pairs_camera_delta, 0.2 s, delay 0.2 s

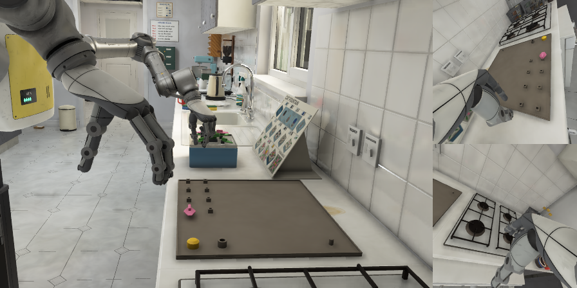R -132 33 554, -3 97 25, 97 9 -23, 104, tips 9 -10 133, 25 112 135, 6 113 135, -11 113 131. L -57 -6 1334, -6 97 24, -74 -21 64, 12, tips 15 -31 134, 17 -71 135, 7 -46 80, -11 -44 71. Base. Camera 479, 3 -97 -25

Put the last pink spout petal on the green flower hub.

R: position x=+0 y=+0 z=+0 thumb thumb_x=+0 thumb_y=+0 thumb_z=+0 index index_x=+0 index_y=+0 index_z=+0 middle middle_x=+0 middle_y=+0 middle_z=+0 ring ring_x=+0 ring_y=+0 ring_z=+0 | L: position x=-7 y=+54 z=-108 rotation rx=+0.7 ry=-18.8 rz=-5.8 grip=-1 thumb thumb_x=+0 thumb_y=+0 thumb_z=+0 index index_x=+0 index_y=+0 index_z=+0 middle middle_x=+0 middle_y=+0 middle_z=+0 ring ring_x=+0 ring_y=+0 ring_z=+0 | base forward=+0 left=+0 turn_left=+0.0
